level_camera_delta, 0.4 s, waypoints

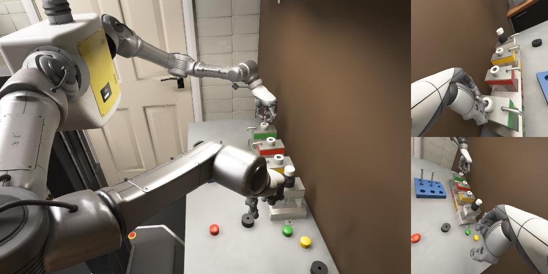R 105 516 430, 0 100 0, 68 0 73, 42, tips 14 21 134, 26 79 135, 7 80 136, -11 43 71. L 223 600 971, 6 100 -5, -67 7 74, 6, tips 17 -35 122, 18 -68 124, 7 -46 76, -11 -44 67. Base. Camera 1615, -4 57 82, 100 7 0

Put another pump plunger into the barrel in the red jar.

R500500500500500500501t500500500i500500500m500500500r500501500 L480462490501500501502t500501500i500500500m500499503r500500503 B500500500
